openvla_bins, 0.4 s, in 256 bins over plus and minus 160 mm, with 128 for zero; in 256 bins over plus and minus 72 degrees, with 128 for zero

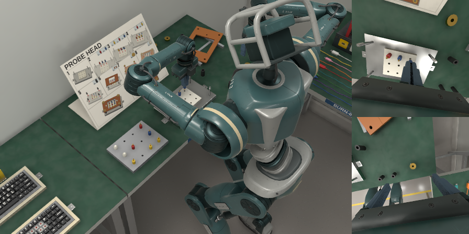R 324 -304 1795, 0 62 78, 68 -57 46, 110. L 37 -141 1744, 1 62 78, 67 -58 45, 3. Base. Camera 1357, -1 -62 -78

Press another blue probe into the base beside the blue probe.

128 128 128 128 128 128 255 128 134 135 128 128 128 0 128 128 128
